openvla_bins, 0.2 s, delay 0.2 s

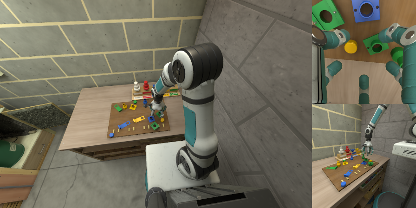R 13 64 872, 0 58 81, 64 -63 44, 75, tips 0 -46 147, 44 -14 146, 27 37 146, -27 37 147, -44 -14 147. Base. Head -7 54. Camera 876, 0 -58 -81

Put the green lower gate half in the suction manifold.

123 152 121 127 136 141 122 128 128 128 128 128 128 128 128 128 128 128 128 128 128 128 128 128 128 128 128
